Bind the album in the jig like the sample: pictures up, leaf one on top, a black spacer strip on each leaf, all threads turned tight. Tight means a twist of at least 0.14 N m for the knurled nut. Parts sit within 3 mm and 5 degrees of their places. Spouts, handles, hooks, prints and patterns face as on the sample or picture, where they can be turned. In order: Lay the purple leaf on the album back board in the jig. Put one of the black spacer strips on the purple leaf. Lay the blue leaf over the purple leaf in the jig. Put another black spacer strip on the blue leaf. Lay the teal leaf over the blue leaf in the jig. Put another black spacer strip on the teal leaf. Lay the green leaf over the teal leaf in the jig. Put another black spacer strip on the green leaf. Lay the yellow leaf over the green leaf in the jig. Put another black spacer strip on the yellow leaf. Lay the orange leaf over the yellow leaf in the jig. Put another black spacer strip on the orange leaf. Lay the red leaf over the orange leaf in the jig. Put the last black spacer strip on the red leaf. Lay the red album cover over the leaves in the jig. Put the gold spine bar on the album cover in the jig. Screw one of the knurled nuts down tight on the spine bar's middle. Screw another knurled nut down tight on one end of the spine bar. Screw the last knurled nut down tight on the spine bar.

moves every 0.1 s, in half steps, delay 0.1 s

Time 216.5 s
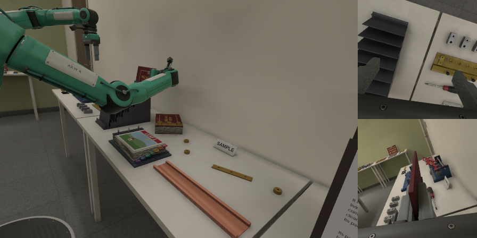C518 R457526538436499577575521562005e446539415 L378513528499600500429499570110e288461548

R532484452
R548492433
R561494418e521504459
R566496414
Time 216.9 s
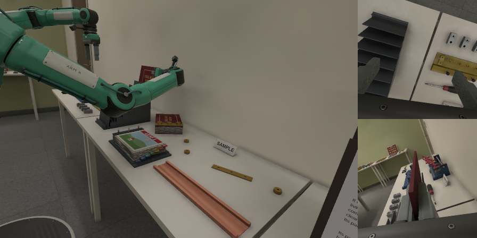C518 R466524527437499577576521562005e450540408 L378513527500600500429499570110e288461548

R566498414
R566498414
R566496414
R566498414
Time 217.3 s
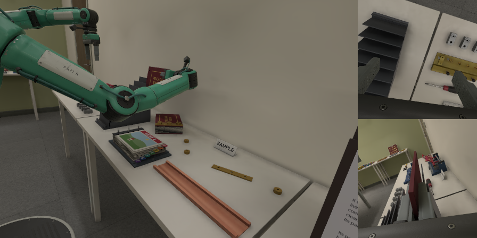C518 R481524509437499577576521562005e455540397 L378513527499600500429499570110e288461548

R564500415499500503500
R557506415496500506500
R532518427489500514500
R506530442480502523500
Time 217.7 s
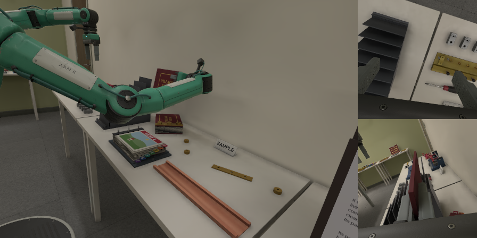C518 R495525491437499577575525561005e460538387 L378513527499600500429499570110e288461548

R490536451475502527500
R485536454476500529500
R485538454476500529500
R485542454475502527500
